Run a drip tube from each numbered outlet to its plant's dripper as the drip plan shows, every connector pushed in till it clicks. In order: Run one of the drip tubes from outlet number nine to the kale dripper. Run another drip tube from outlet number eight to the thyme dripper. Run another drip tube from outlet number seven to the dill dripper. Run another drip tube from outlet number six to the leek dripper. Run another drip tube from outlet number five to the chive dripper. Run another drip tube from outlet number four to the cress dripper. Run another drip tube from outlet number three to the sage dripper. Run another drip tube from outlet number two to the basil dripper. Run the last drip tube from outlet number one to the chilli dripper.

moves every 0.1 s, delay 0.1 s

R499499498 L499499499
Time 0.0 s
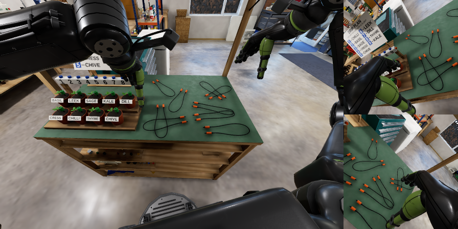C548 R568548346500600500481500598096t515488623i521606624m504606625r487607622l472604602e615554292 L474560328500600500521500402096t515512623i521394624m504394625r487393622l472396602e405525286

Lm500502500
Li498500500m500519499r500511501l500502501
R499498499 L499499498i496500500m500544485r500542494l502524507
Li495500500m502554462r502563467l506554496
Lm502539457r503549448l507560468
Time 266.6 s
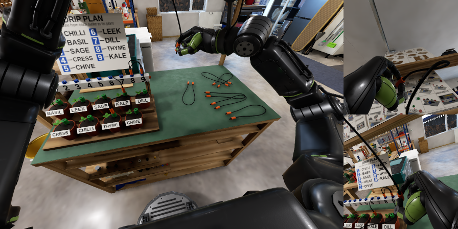C548 R503537360414550511502482598001t518534606i520556608m507544565r491541557l479541552e604561304 L487460368529507595518597487002t518466607i519443607m507455563r490457556l478459551e428532297

R479483515499505499500 L474543502490497487500t500492496i501507497
R478483516499505498500 L474543502489496486500t501491496
R477483517498505498500i501491495r500502499 L473544503489496486500i502508496e491531500
R476484517498505498500 L472543503490497486500e487529497
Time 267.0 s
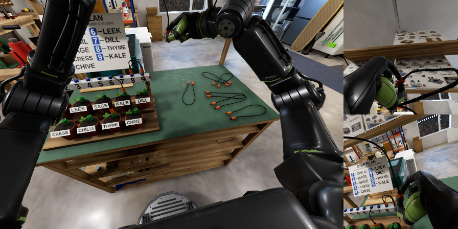C548 R493529369416552516510485598002t518534606i520556608m507545563r490542556l478542551e587555316 L474482370526517595541587473002t518465606i519443608m507455563r490457556l478459551e421551299

R476484517499505498500 L472544503490497486500e482522494
R477484516499505499500 L473544503489497486500e483520493
R478483516499505499500 L473543503489497486500e490527494
R478483517498505498500 L473542503490497487500e495533494
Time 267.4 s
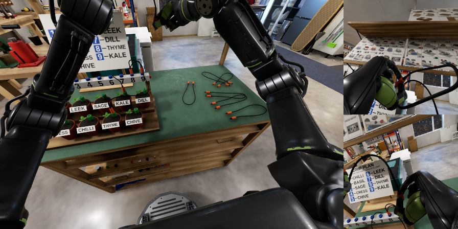C548 R483523378419555521516487598002t518534606i520556608m507545563r490543556l478542551e574547321 L463502372527526593560571462001t518465606i520443608m507455563r490457556l478459551e415562296

R478484517498505498500 L473544504490497487500e494532492
R477484517499505499500 L473544504489497486500t501493496i500507496e494528491
R477484517499505499500 L473543503489497486500t501495498i500505498e493525490
R478484516499505498500 L474543503490497487500t500496498i500504498e494525489
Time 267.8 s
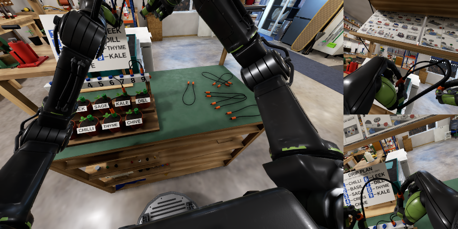C548 R475517385421557524522489597002t518534606i520556608m507545563r490543556l478542551e563540322 L453520374529534589573553456001t518465606i519443608m507455563r490457556l478459551e413572293

R482486513499504498500 L473543503490497487500m500500501r500501501e493525487
R490491506 L473543503490496486500m500501502l501500501e493523487
L474543504490496486500r500501502
L476544505490497487500
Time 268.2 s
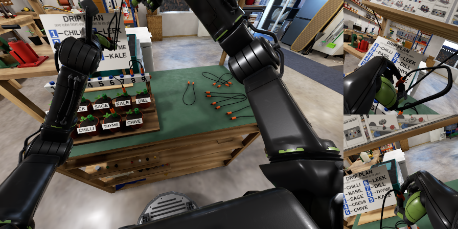C548 R469513390424559526526490596001t517534606i520556608m507545563r490543556l478542551e552533321 L440542376533541585585526454001t518466606i519443608m507456564r490458557l479459552e409586286

L478545506490497488500
L482545509491498489500e498518487
L489542513494498492500e501515490
L499535516497499496500e506512495
